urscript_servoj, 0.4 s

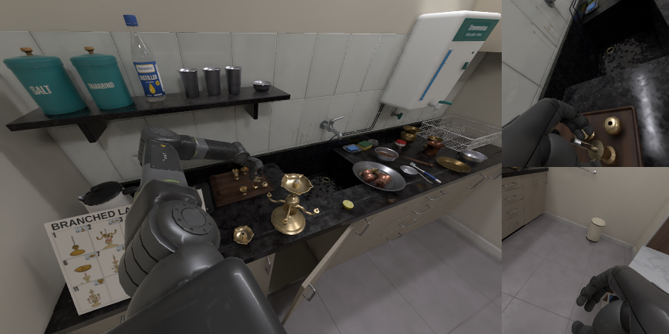R joints 87 123 -99 63 138 -69 -50, 96 -732 222, 9 32 -94, 96 -27 0, 19, tips 15 30 124, 23 64 125, 7 64 125, -10 40 66, -22 39 59. L joints 47 87 -74 83 76 -28 23, 410 609 92, 0 0 -100, -96 -29 0, 33, tips 15 -23 125, 24 -70 126, 6 -70 126, -10 -40 66, -22 -39 60. Torso joints 383. Base. Head 57 38. Camera 35 72 668, 43 66 -62, 84 -54 0
servoj([1.5220, 2.1491, -1.7313, 1.0997, 2.4049, -1.2006, -0.8697]) # right
rq_move(204) # right
set_thumb([0.015, 0.030, 0.124]) # right
set_index([0.023, 0.064, 0.125]) # right
set_middle([0.007, 0.064, 0.125]) # right
set_ring([-0.010, 0.040, 0.066]) # right
set_little([-0.022, 0.039, 0.059]) # right
servoj([0.8286, 1.5191, -1.2966, 1.4429, 1.3255, -0.4858, 0.4054]) # left
rq_move(168) # left
set_thumb([0.015, -0.023, 0.125]) # left
set_index([0.024, -0.070, 0.126]) # left
set_middle([0.006, -0.070, 0.126]) # left
set_ring([-0.010, -0.040, 0.066]) # left
set_little([-0.022, -0.039, 0.060]) # left
set_torso([0.383])
set_base([0.000, 0.000, 0.0000])
set_head([0.9983, 0.6631])

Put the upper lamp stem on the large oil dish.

set_index([0.023, 0.063, 0.125]) # right
set_middle([0.006, 0.064, 0.125]) # right
set_ring([-0.010, 0.040, 0.065]) # right
servoj([0.7966, 1.4845, -1.3144, 1.4072, 1.2981, -0.4357, 0.4315]) # left
set_middle([0.006, -0.071, 0.126]) # left
set_little([-0.021, -0.039, 0.059]) # left
set_base([0.000, 0.000, -0.0002])
